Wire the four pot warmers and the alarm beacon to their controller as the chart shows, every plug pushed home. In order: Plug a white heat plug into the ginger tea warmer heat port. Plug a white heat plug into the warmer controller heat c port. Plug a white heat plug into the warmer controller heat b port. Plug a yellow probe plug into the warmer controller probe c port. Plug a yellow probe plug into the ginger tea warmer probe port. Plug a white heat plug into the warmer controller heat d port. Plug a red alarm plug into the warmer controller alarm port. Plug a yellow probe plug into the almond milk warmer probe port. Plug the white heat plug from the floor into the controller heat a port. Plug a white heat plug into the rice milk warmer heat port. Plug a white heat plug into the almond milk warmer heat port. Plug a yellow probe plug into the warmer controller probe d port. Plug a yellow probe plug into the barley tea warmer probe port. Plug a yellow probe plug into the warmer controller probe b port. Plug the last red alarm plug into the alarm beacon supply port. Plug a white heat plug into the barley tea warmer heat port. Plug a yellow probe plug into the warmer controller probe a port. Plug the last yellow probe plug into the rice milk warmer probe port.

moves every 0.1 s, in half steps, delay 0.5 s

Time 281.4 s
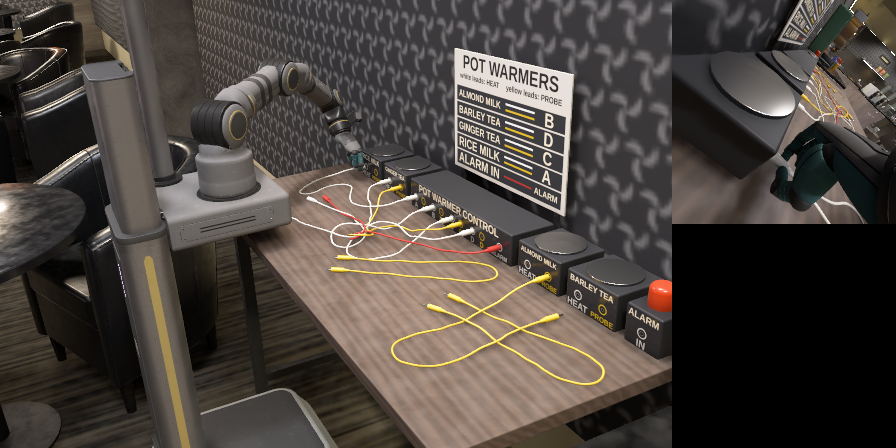C524 R502669731511599504534500406001t511529590i515548592m505537553e457590688

R510498507
R514498508
R517498510
R520498509
R520500509
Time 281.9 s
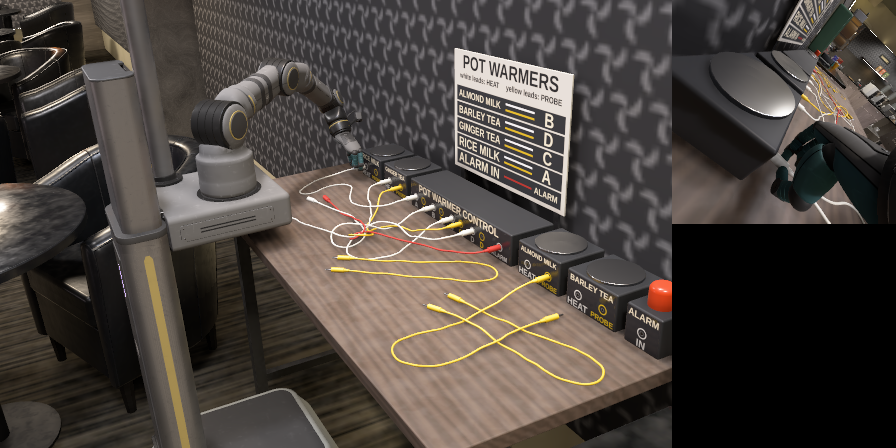C524 R502669731511599504534500406001t512529590i515548592m505537553e457589688

hold
R515500505
R515498505
hold
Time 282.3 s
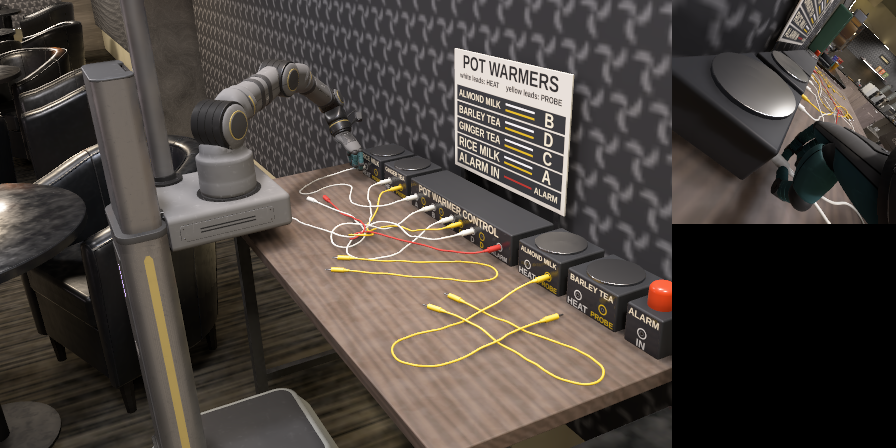C524 R502669731511599504534500406000t511530590i515548592m505537553e457591688

hold
R507498503
R499498497
R485498489
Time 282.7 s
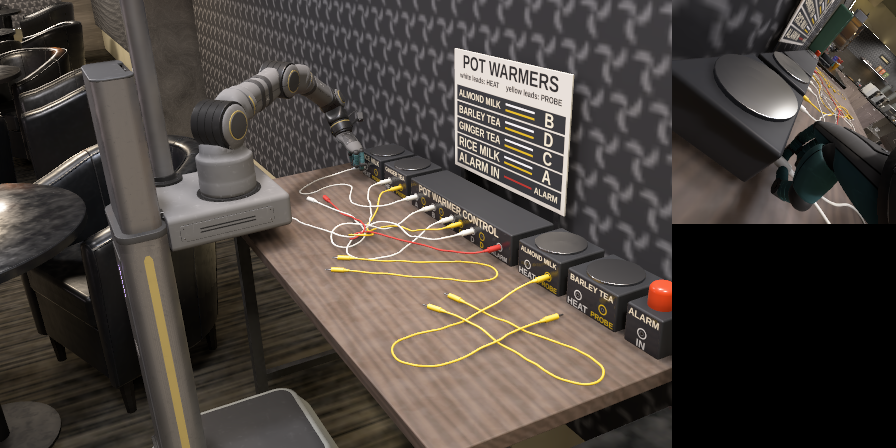C524 R503669731511599504534500406000t511530590i515548592m505537553e457591688

R474498479e498456490
R469498477
R474496480
R476496485
R477494487
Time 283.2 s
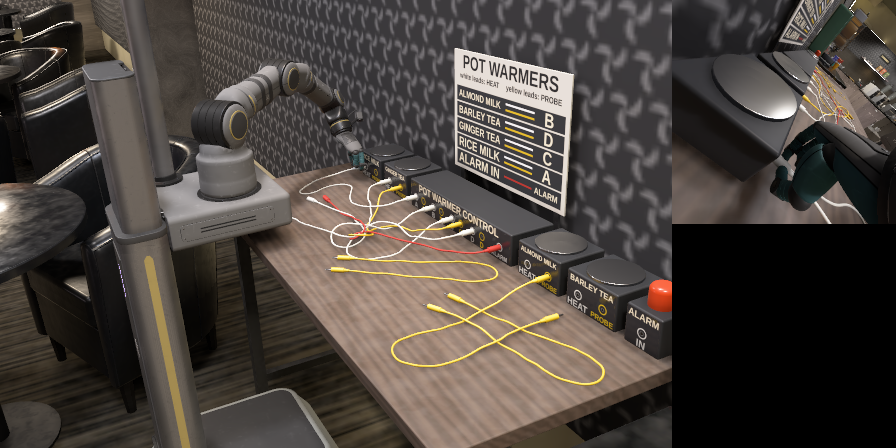C524 R502669730511599504535500406000t513529590i515548592m505537553e456588688

R484496491
hold
hold
R501498498
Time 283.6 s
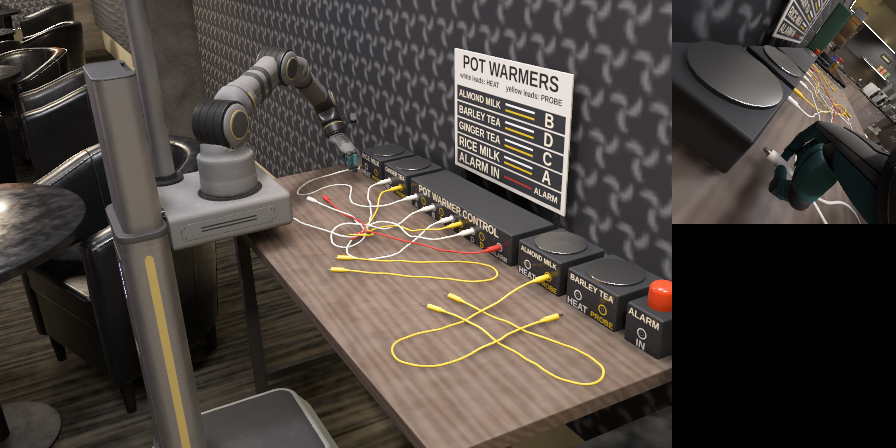C524 R496669727511599504535500406000t514529590i515547592m505537553e456581687

hold
R503498499
R512500503500492500500
R521502507499486502500
R528502511499484502500
R530502511500488500500t502516491
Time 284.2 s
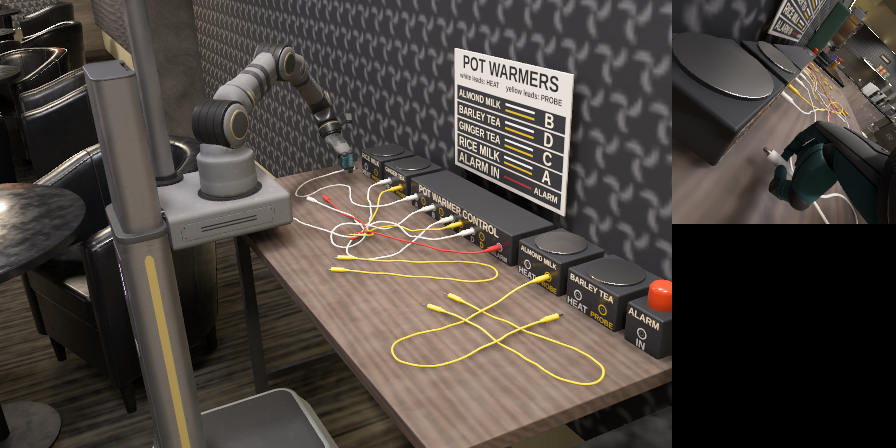C524 R495668726511599504535500406000t514529590i515547592m505537553e455579686

R525500509500492500500
R519500506
R511500505
R509500504
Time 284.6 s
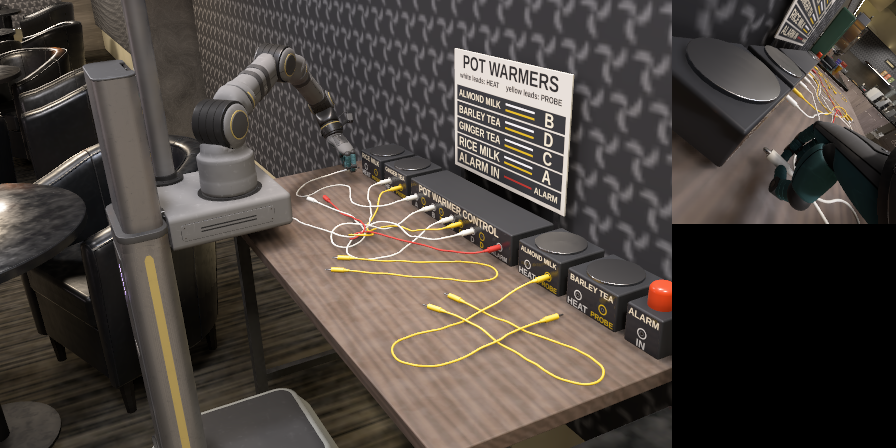C524 R498669728509599504542500409000t514529590i515547592m505537553e455581686

R505498502
R506498501
hold
hold
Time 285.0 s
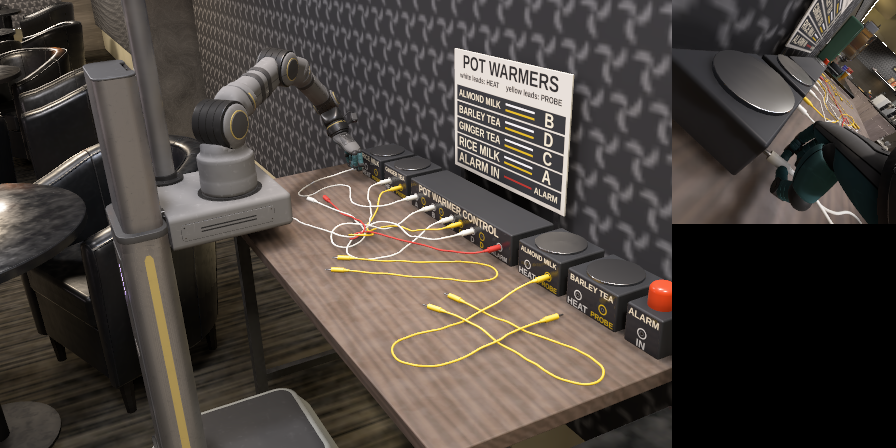C524 R501669730509599504544500410000t512530590i515547592m505537553e456584687

hold
R508498506
R512498508
R515500511
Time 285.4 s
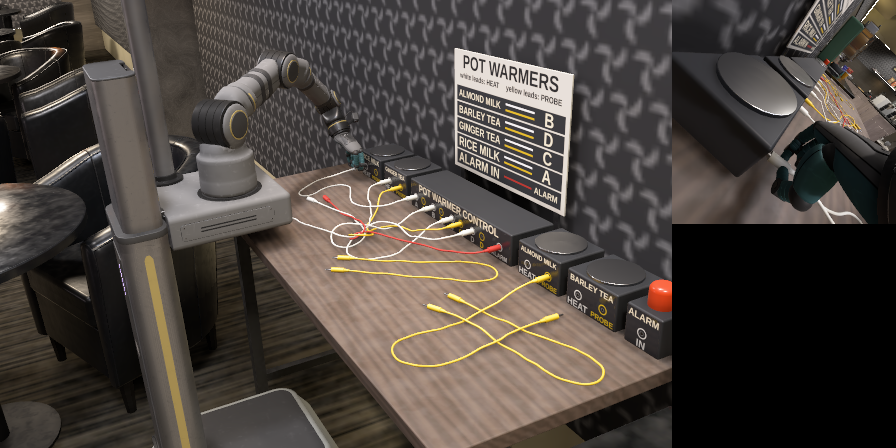C524 R502669730509599504544500410000t511530589i515548592m505537553e457584687

R518500513
R518498513
R520498514
hold
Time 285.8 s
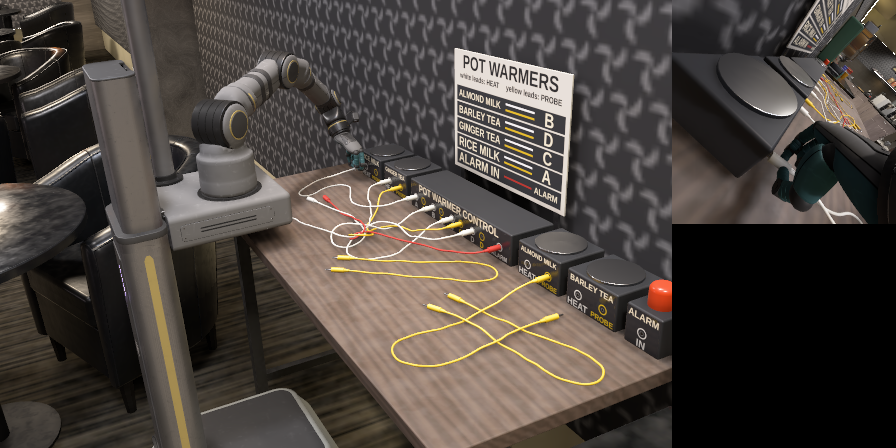C524 R502669730509599504544500410000t510530589i515548592m505537553e457585687

hold
hold
hold
hold
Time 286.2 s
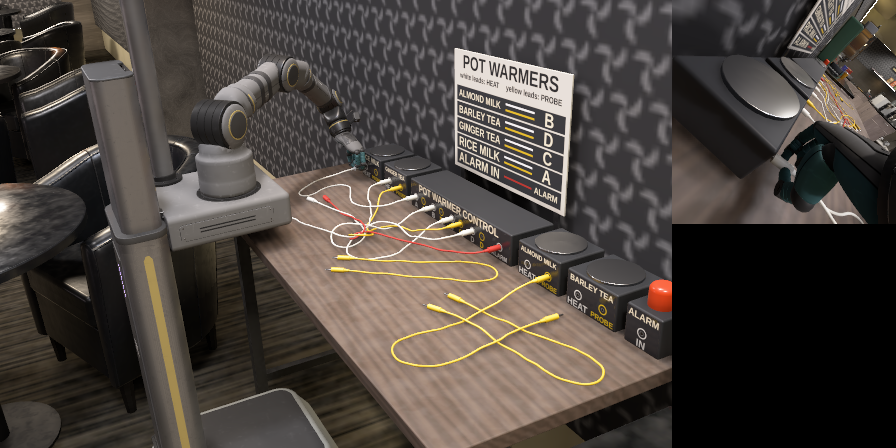C524 R503669731509599504544500410000t508530589i515548592m505537553e457587688

hold
Rt511515492
hold
hold
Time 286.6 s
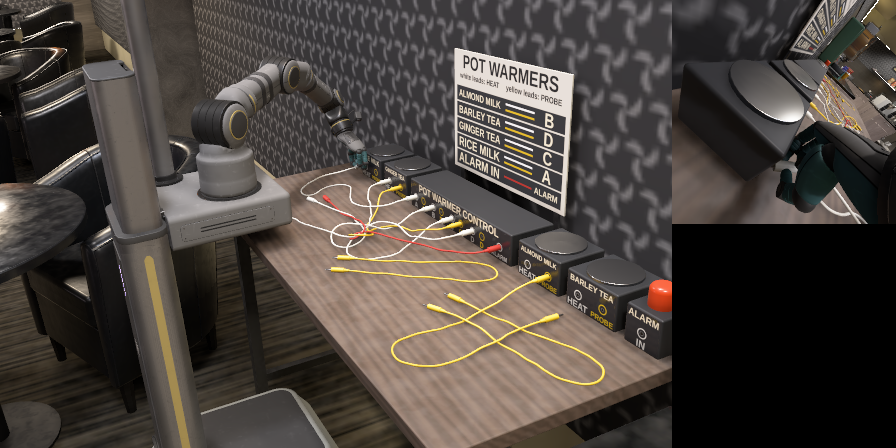C524 R504669732509599504544500410000t506531589i516546592m505537553e457588688

R500500500
R496500500
hold
R501498503
R505496502
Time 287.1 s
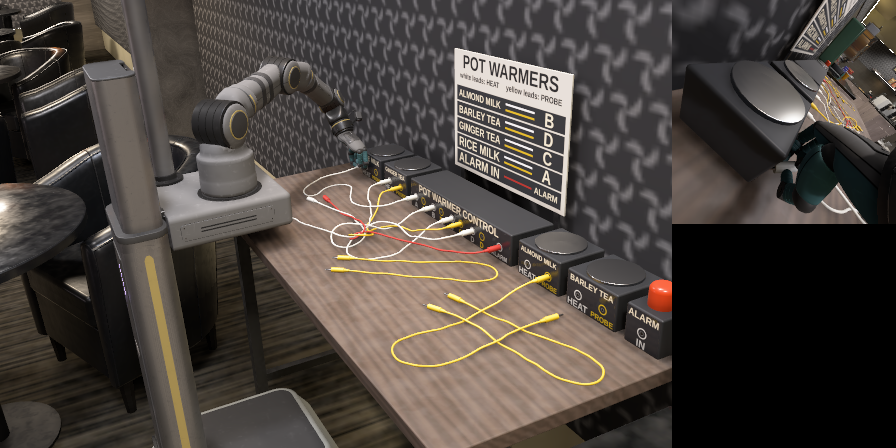C524 R504669732509599504544500410000t505531589i516546592m505537553e457588688

R510496502t511515491i503486490
R512498503
R513502501
R513500501
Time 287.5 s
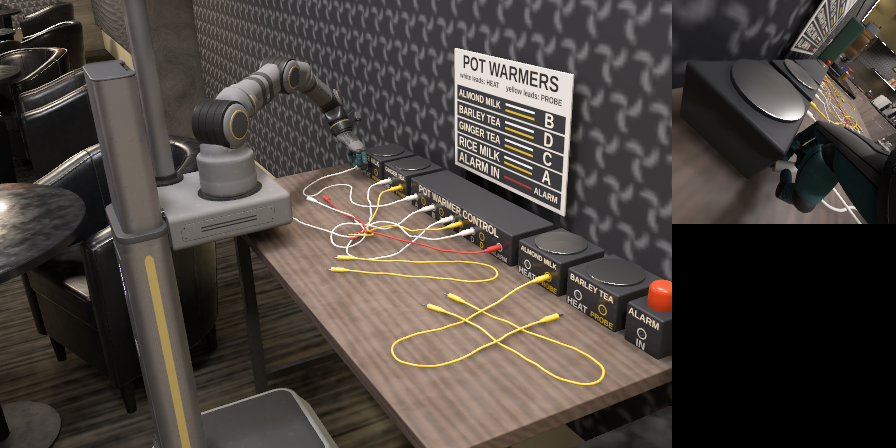C524 R504669732509599505544500410000t507530589i516546592m505537553e457588688

hold
hold
hold
hold
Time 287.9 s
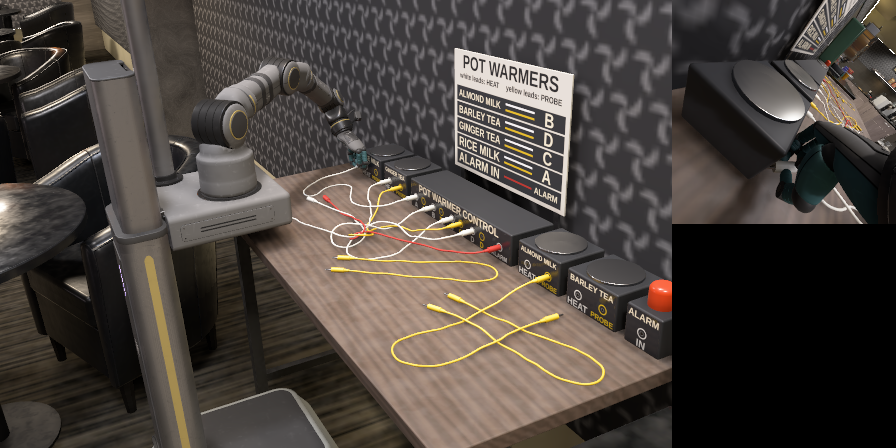C524 R504669732509599504545500410000t506530589i516546592m505537553e457589688

R508498501
hold
Rt513515491i503487491
hold
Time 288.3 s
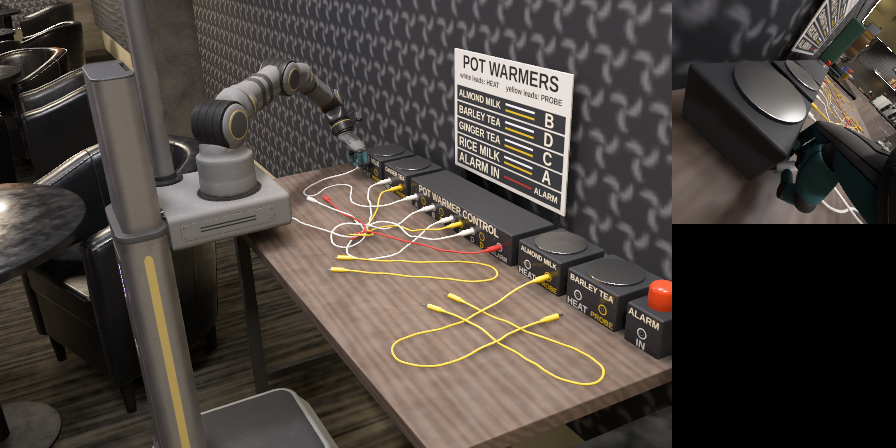C524 R504669732509599504545500410000t506531589i516546592m505537553e457589688

R504498500
R497498497
R488498488
R476500476
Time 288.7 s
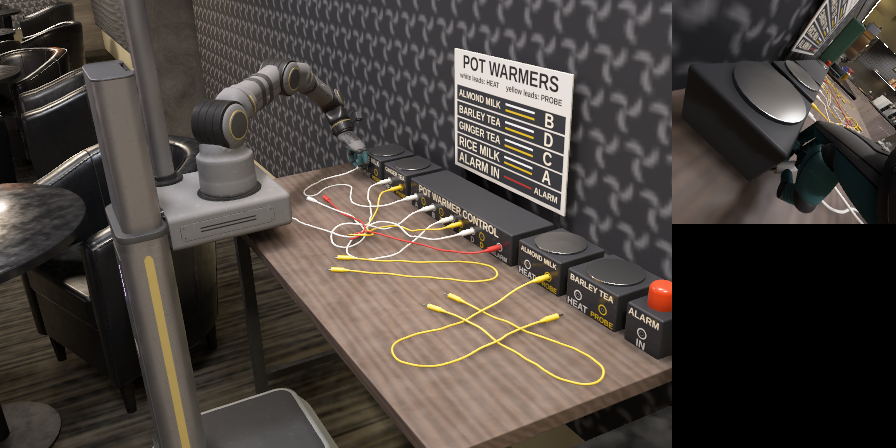C524 R504669732509599504545500411000t505531589i516546591m505537553e457589688

R472498474
R474496479
R478494486
R477494487500500500500
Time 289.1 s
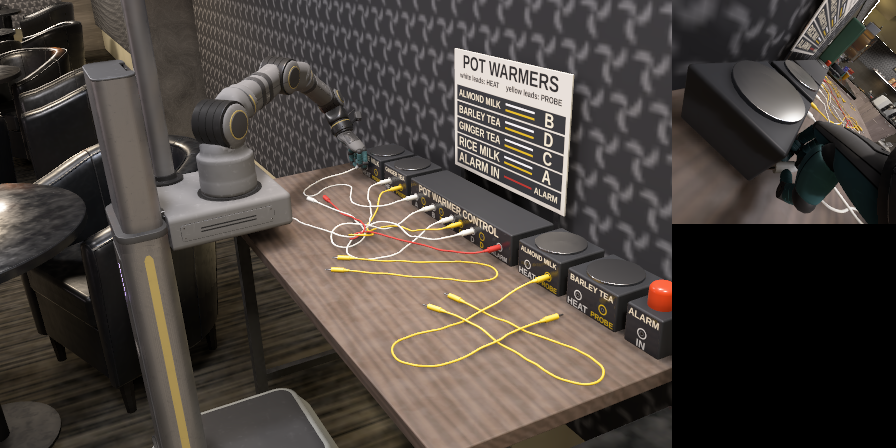C524 R503669731510599505545500410000t509529590i516546592m505537553e457587688

R483496490
hold
hold
R501498498
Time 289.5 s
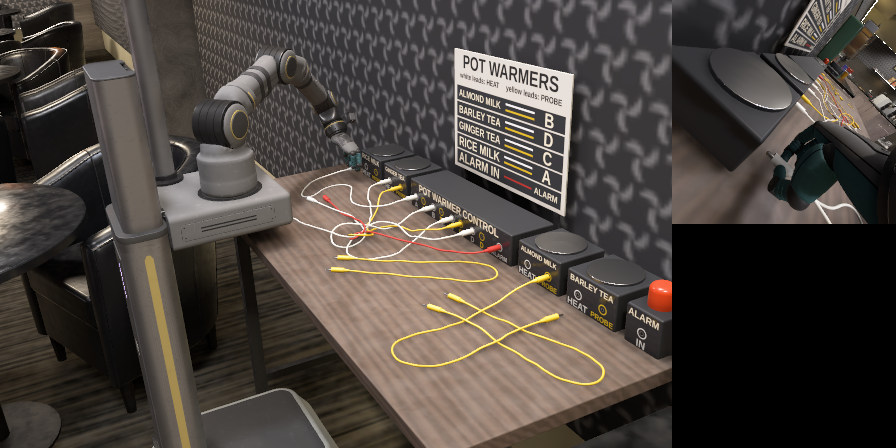C524 R499669728510599505544500410001t515529590i515547592m505537553e455581687

hold
Rt501517490
R508500501501498498500
R517500506502494495500
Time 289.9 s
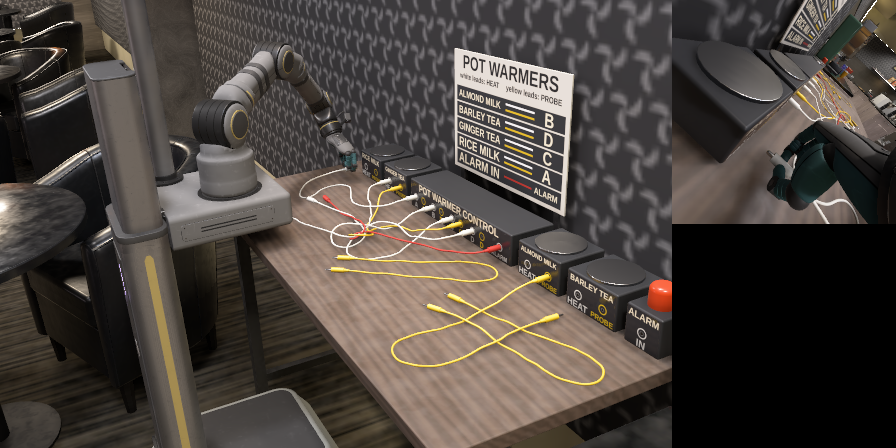C524 R496668727510599505544500410001t515529590i515547592m505537553e454579686

R525500509502492495500
R526500510502492495500
R525500509
R521500507
R515500505
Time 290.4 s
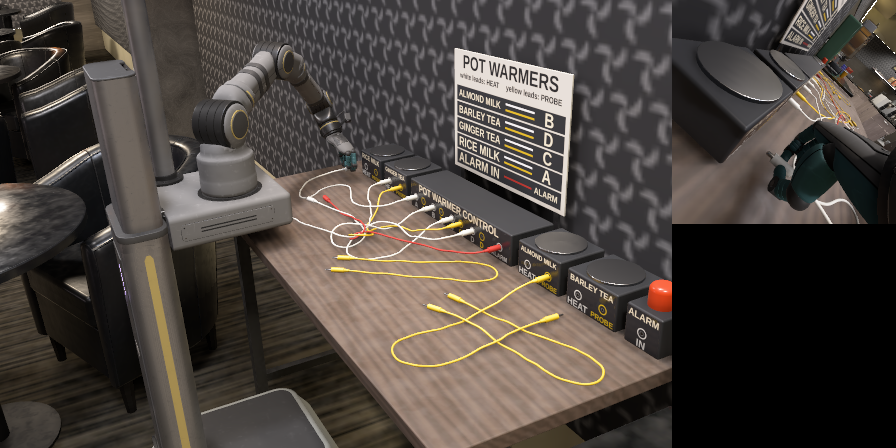C524 R497668727510599505545500411001t514529590i515547592m505537553e454579686

R510498502
R505498502
R505498502
hold
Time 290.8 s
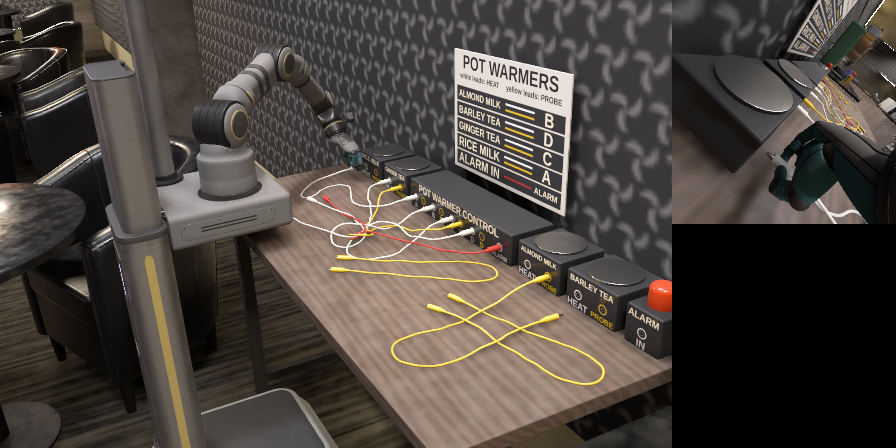C524 R501669730513599507549499413001t513529590i515547592m505537553e455581687

Rt502516490i503484490
hold
hold
hold
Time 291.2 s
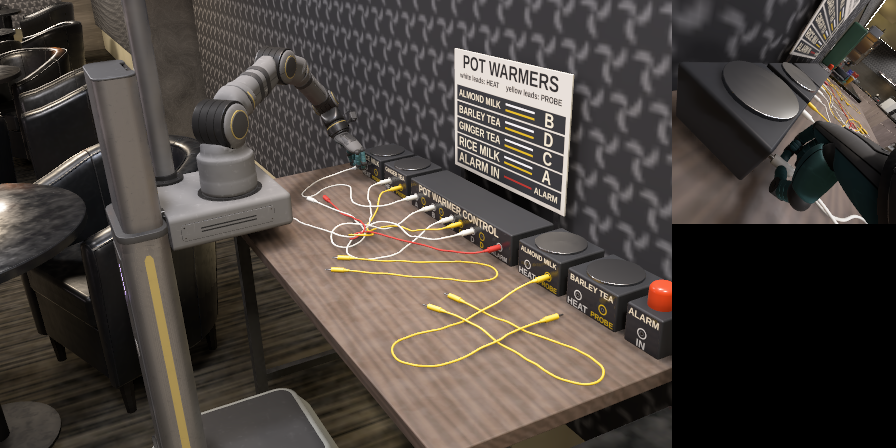C524 R503669730513599507549499413000t513529590i515547592m505537553e455582687

hold
hold
hold
hold
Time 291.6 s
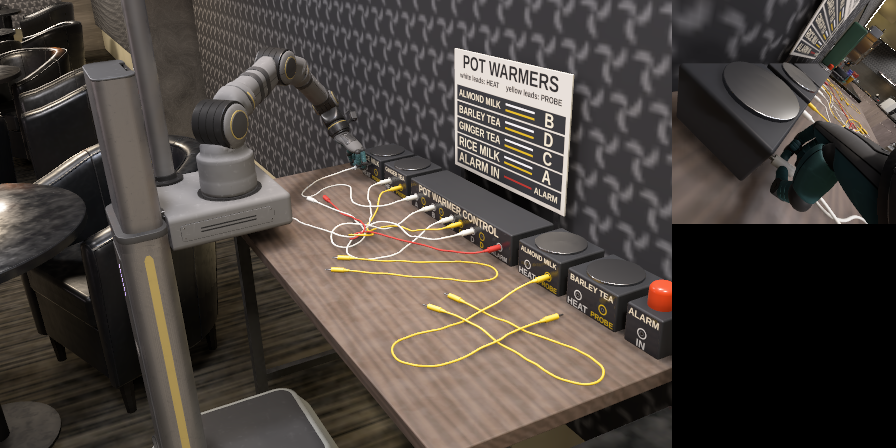C524 R503669731513599507549500413000t510530589i516547592m505537553e455583687

hold
R505500502
R508500506
R512500508
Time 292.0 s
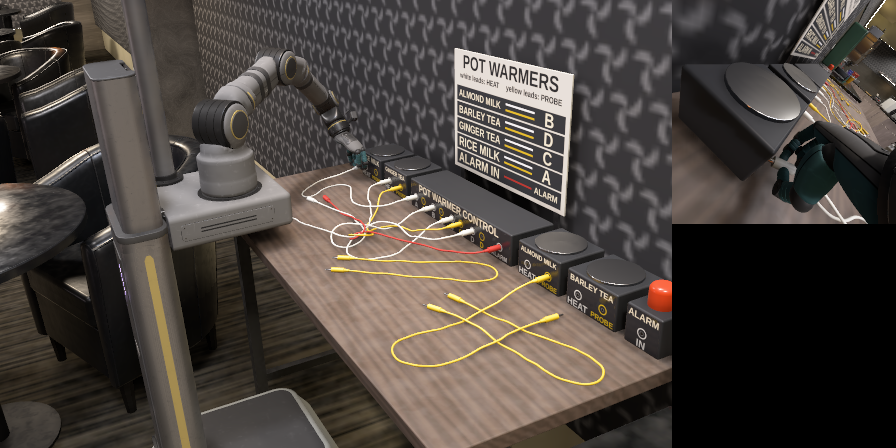C524 R503669731513599507549500413000t510530590i516547592m505537553e455583687

R514500508
R514500508
R513500506
R509498504
Rt511514492i502488492
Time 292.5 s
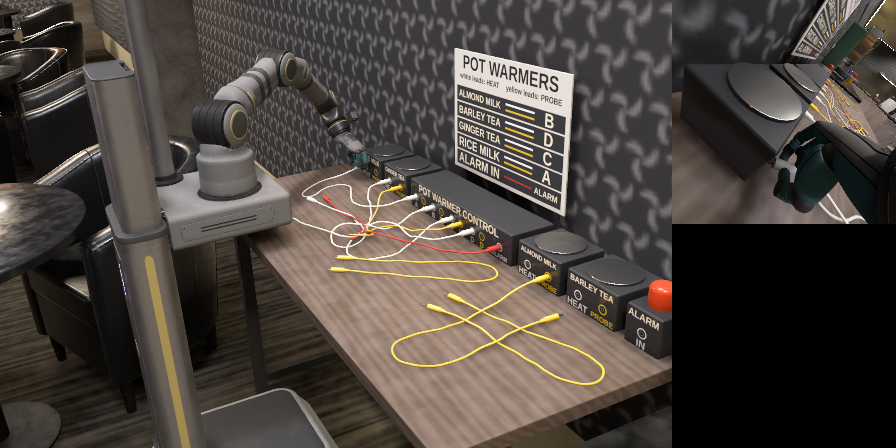C524 R504669732513599507549499413000t507530589i516546592m505537553e456584687

hold
hold
hold
hold
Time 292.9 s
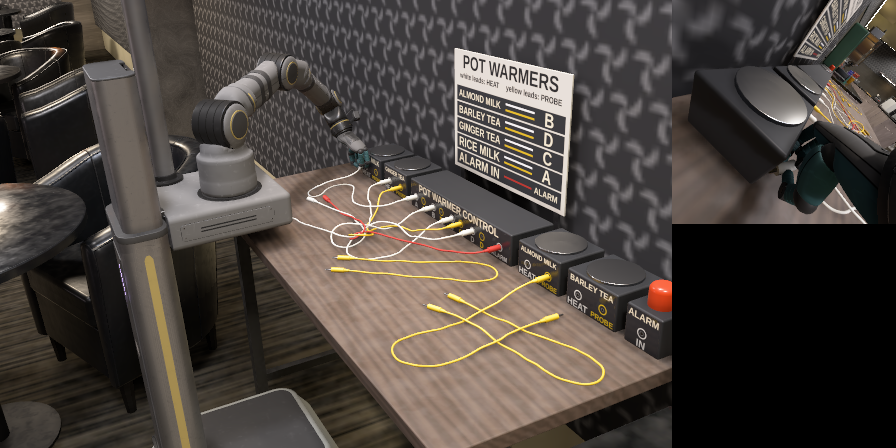C524 R505669733513599507549499413000t504531588i517544591m505537553e456586688

R500498500t513515492
R496498498502500501500
hold
R502498501
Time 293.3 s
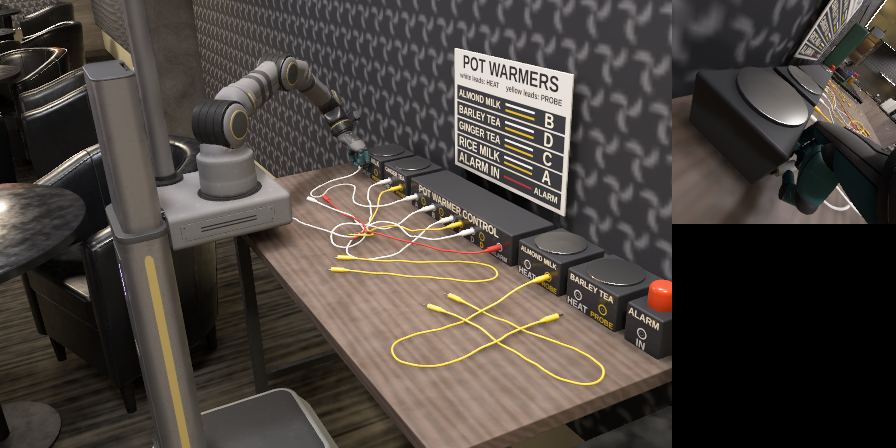C524 R505669733513599507549499413000t504531588i516544591m505537553e456586688

R505498502
R509498504
R512500503
Rt513515491
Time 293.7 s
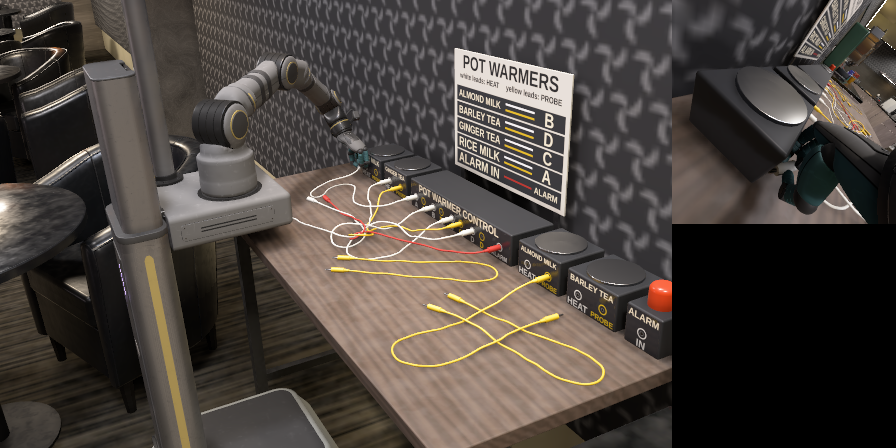C524 R505669733513599507549500413000t505530589i516544592m505537553e456585688

R511500500
hold
R509498500t515515490
hold
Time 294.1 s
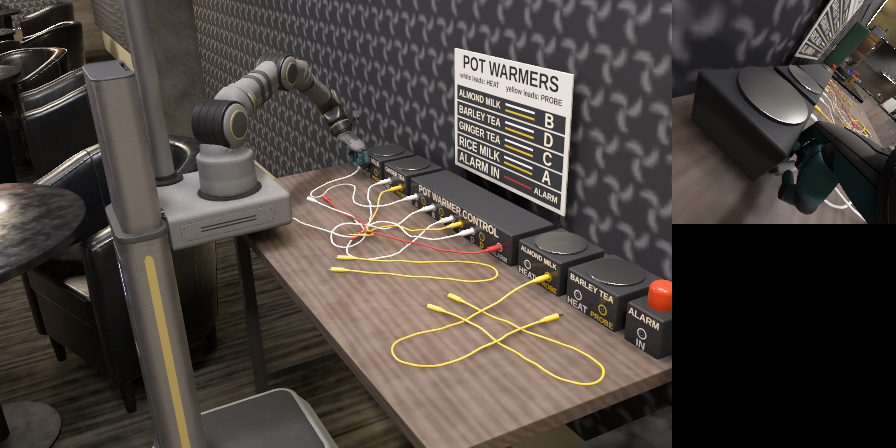C524 R505669733513599507549500413000t504531588i516544592m505537553e456587688

hold
R502498496
R495498491
R484500482500500500500t515516490i502490493e501474492
